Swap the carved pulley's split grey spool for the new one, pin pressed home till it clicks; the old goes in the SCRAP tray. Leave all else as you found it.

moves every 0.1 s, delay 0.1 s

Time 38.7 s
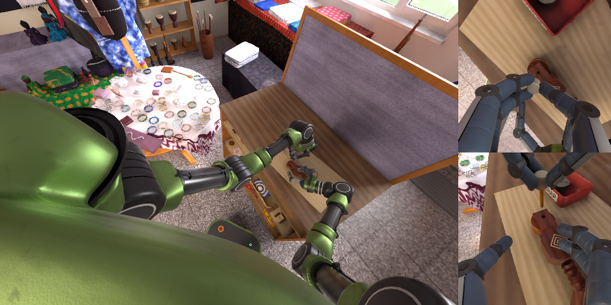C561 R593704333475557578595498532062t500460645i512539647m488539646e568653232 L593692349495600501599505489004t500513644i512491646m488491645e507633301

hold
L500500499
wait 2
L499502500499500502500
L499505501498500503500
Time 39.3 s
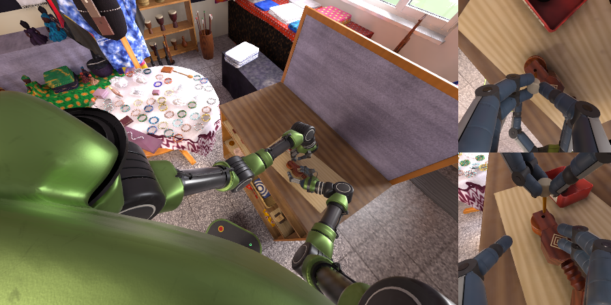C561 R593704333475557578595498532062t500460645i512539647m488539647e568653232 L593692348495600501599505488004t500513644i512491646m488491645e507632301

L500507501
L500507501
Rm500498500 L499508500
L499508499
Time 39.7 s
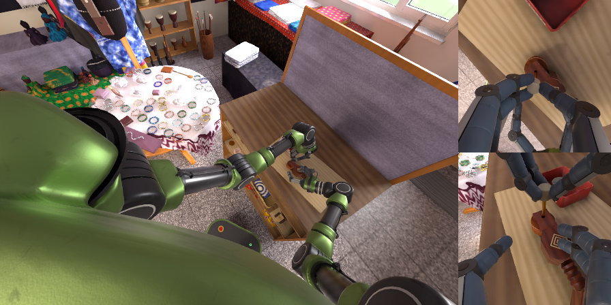C561 R593704333475557578595498532062t500460645i512539647m488539647e568653232 L593695348492600499599507488004t500513644i512491646m488491645e509630302

L499510499
L499512499
Rm500498501 L499514500
L499515500
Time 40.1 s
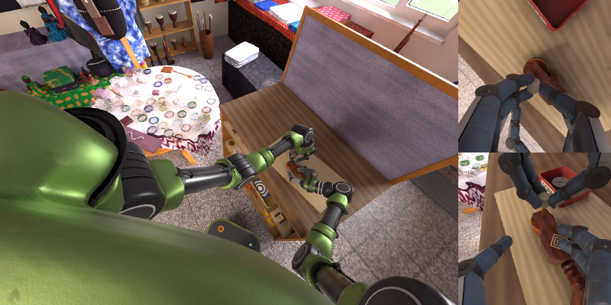C561 R593704333475557578595498532062t500460645i512539647m488539646e568653232 L593698348492600499599507488005t500513644i512491646m488491645e509630302

L499516499
L498518499
R498505499 L498518499
L498521499t500473484i500522489m500522489
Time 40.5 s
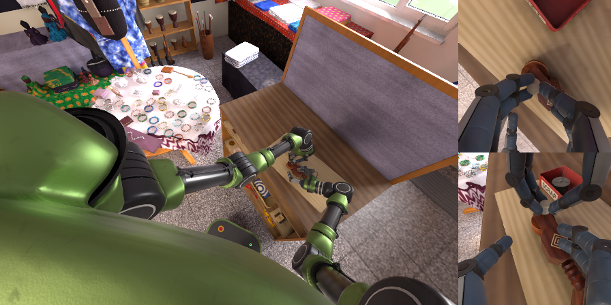C561 R594704333475557578595498532062t500460645i512539647m488540647e569653232 L594703349493600499599507488004t500513644i512491645m488491645e511629304

L499517499
Rm500497500 L499512499
L498510499
hold
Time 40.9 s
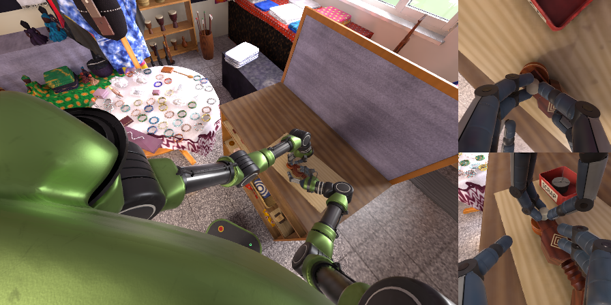C561 R594704334475557579595498532062t500460645i512539647m488540647e569653233 L594706349493600499599507488004t500512643i512490646m488491646e512627304

Rm500496500
Rm500495500
hold
L498509499
Rm500495500 L498504499
L498498499
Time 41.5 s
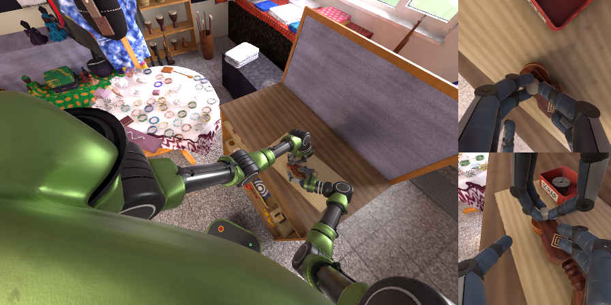C561 R594704334475557579595498532062t500460645i512539647m488540647e569653233 L594706349493600499599507488004t500512643i512490646m488491646e513627305

Rm500495500 L498497499
hold
Rm500496501
Rm500497501 L499498499500500500500
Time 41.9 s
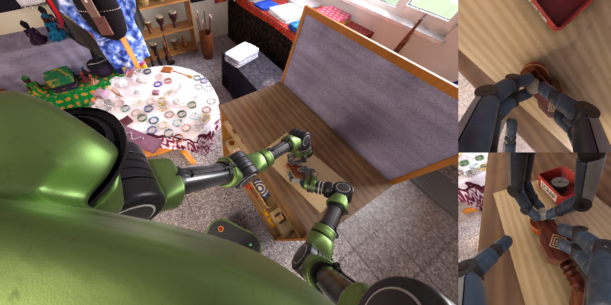C561 R593704333475557579595498532061t500460645i512539647m488538646e568653231 L593705348492600499599508488004t500512643i512490646m488491646e510629303

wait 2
Lt500480490i500518492m500517492
Rm500497501 Lt500493497i500506498m500506498
Lt500501500i500499500m500499500
Lt500502500i500498500m500498500
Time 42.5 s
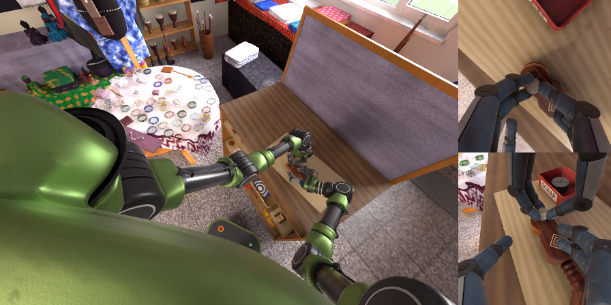C561 R593704333475557579595498532061t500460645i512539647m488539647e568654231 L593705348492600499599508488008t500514644i512489647m488489646e511628303

Lt500503500i500497500m500497500
Lt500503500i500496500m500496500
Lt500508501i500491500m500491500
Li500490500m500490500
Lt500504501i500493500m500493500
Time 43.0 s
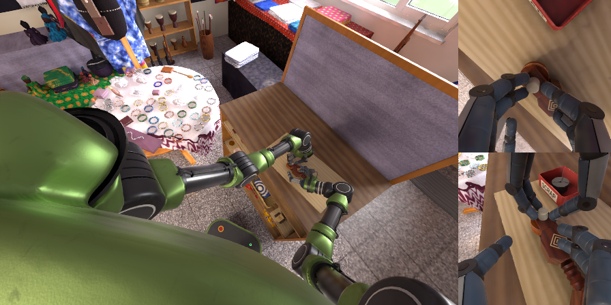C561 R593704333475557579595498532061t500460645i512539647m488539647e568653232 L593705348492600499599508488022t500520644i512481647m488481646e511628303

Rm500497500 Lt500501501i500498500m500497500
L499498500t500500501
L499490500m500501500
R498504499 L498480500
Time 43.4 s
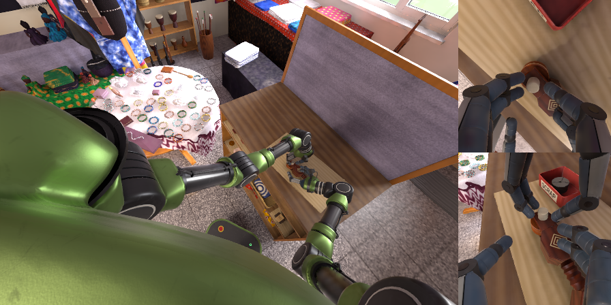C561 R593704333475557579595498532061t500460645i512539647m488539647e568653232 L593705348492600499599508488026t500522645i512479647m488478646e511628303

R499499499 L494471502503503498500
R500493499498499502500 L489469503507507495500
R500487500 L484475505510510493500
R500483500m500499500 L481483505512512491500
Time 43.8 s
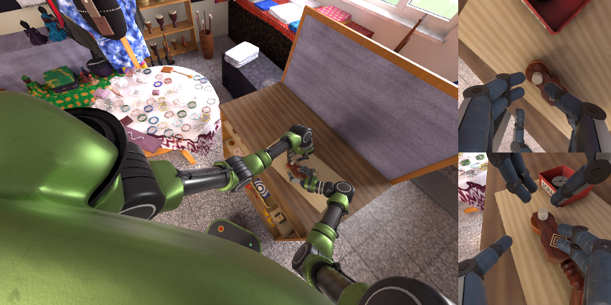C561 R593702333474557578595499532060t500460645i512539647m488537647e568653231 L591695349497600506598504482026t500522645i512479647m488479646e504635299

R498483497m500502500 L479490506513514491500
R498483495500501500500 L478494506513514490500
R498484492500502500500 L479495506513514490500
R499485491500503500500 L479496506513514490500
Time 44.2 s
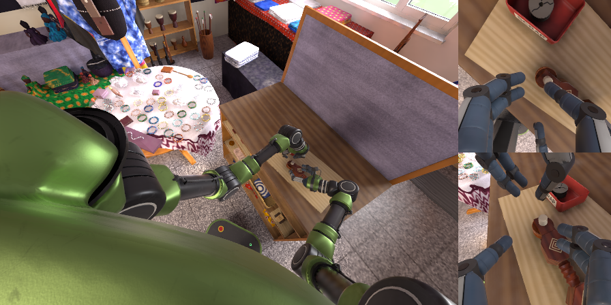C561 R593697332474558578595500531061t500460645i512539647m488538647e567654230 L584692352511597521594497466026t500522645i512479647m488479646e493643294

R498487488500503500500 L479496507514514491500
R498488487500504500500 L479497507514514491500
R498489486500504500500 L480497507514514491500
R498490485500504500500 L480497506513514490500
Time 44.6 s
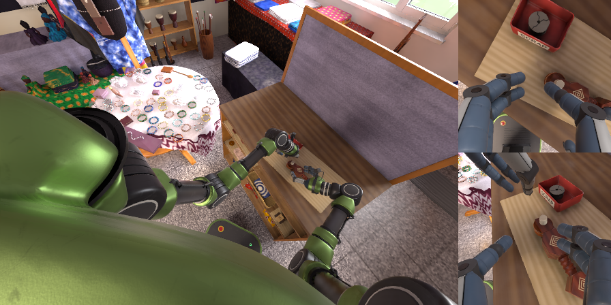C561 R593693328477558578596500528061t500460645i512539647m488538647e564654227 L579691354524592532587494452026t500522645i512479647m488479646e485647290

R499490485501504500500 L479496507513514490500
R499491485500504500500 L479496507513514490500
R499491485500504500500 L479496507514514490500
R498490485500504500500 L480497507514514490500
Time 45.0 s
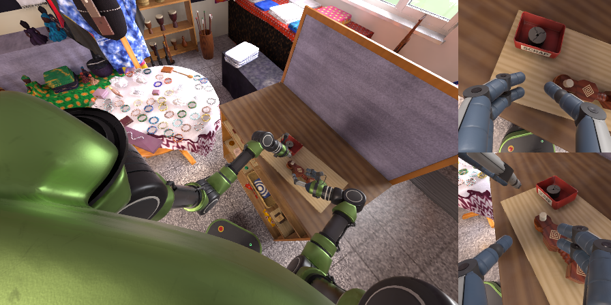C561 R593690323481558579597500523061t500460645i512539647m488538647e560655222 L572689357541582540577493437026t500522645i512479647m488479646e476651285

R498491485500504500500 L480497507514514490500
R498491486500504500500 L480497507513513491500
R499492488500503500500 L482497507512512492500
R499493490500503500500 L485497506510510493500
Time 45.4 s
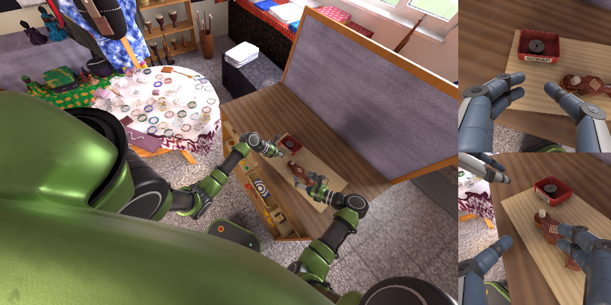C561 R593687318485558580598500518061t500460645i512539647m488538647e556655218 L566688360557569545565496424026t500522645i512479647m488479646e469653281

R499495493 L488498504508508494500
R499496494 L491498503506506495500
R499498496501501500500
hold
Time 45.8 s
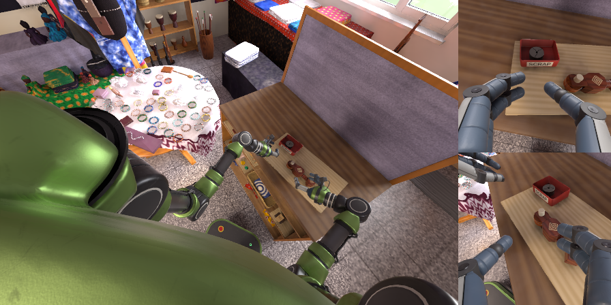C561 R593685316487558580599500516061t500460645i512539647m488538647e554655216 L562687362566561545557499418026t500522645i512479647m488479646e467653280

hold
hold
hold
hold
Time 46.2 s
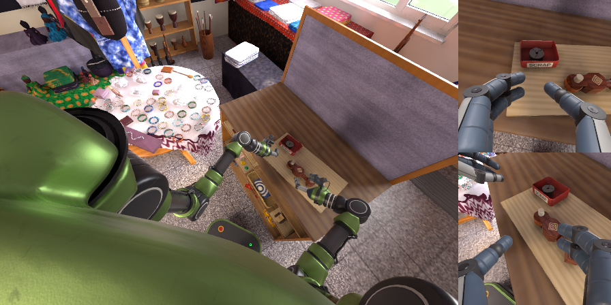C561 R593685316487557581599500516061t500460645i512539647m488538647e553655216 L562687362566560545556500417026t500522645i512479647m488479646e466653280

hold
hold
hold
hold
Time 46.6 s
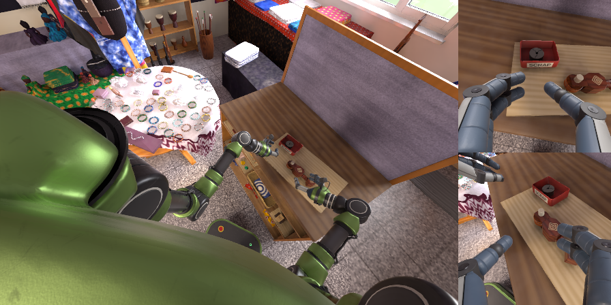C561 R593685316487557581599500516061t500460645i512539647m488538647e553655216 L562687362566560545556500417026t500522645i512479647m488479646e466653280

done
